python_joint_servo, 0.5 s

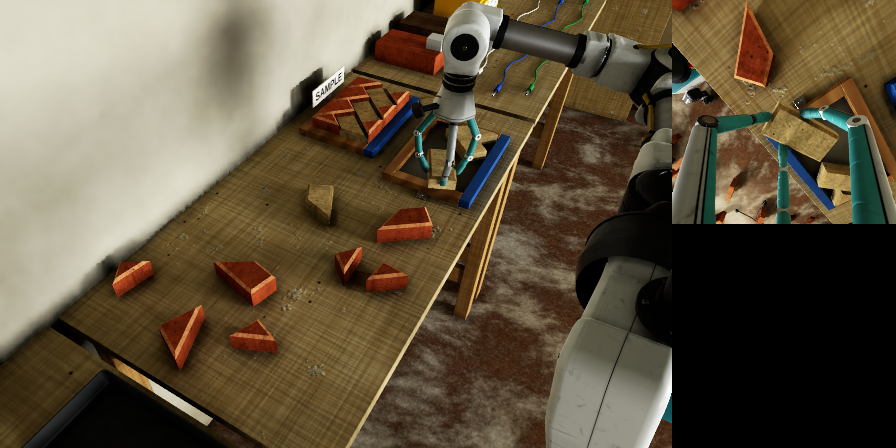R joints 94 83 -77 106 -88 98 -98, 454 -418 84, 0 1 -100, 50 -86 -1, 53, tips 0 -28 197, 31 17 199, -31 17 199. Torso joints 236. Base. Camera 110 427 774, 43 -59 -69, -81 -59 0
arm.servo_j([1.647, 1.455, -1.347, 1.842, -1.532, 1.718, -1.707])
arm.gripper.move(0.053)
arm.move_thumb(0.000, -0.028, 0.197)
arm.move_index(0.031, 0.017, 0.199)
arm.move_middle(-0.031, 0.017, 0.199)
torso.move(0.236)
base.move(0.000, 0.000, 0.000)

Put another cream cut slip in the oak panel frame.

arm.servo_j([1.611, 1.525, -1.317, 1.597, -1.574, 1.723, -2.373])
arm.gripper.move(0.038)
arm.move_thumb(0.000, -0.012, 0.194)
arm.move_index(-0.005, 0.004, 0.188)
arm.move_middle(0.006, 0.004, 0.188)
